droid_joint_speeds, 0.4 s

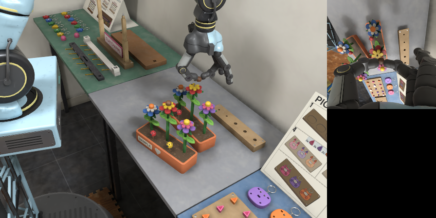R joints -22 23 -18 117 11 41 -5, 617 69 229, 0 0 -100, 100 3 0, 10, tips 0 -19 158, 30 95 176, 0 15 160, -30 95 176. Torso joints 498. Camera 276 -736 794, 21 75 -63, 97 -25 2

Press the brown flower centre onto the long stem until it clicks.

[0.02, -0.02, 0.02, 0.06, 0.03, -0.03, -0.03, 1.00, 0.000, 0.000, 0.000, 0.000, 0.000, 0.000, 0.000, 0.000, 0.000, 0.000, 0.000, 0.000, 0.000]
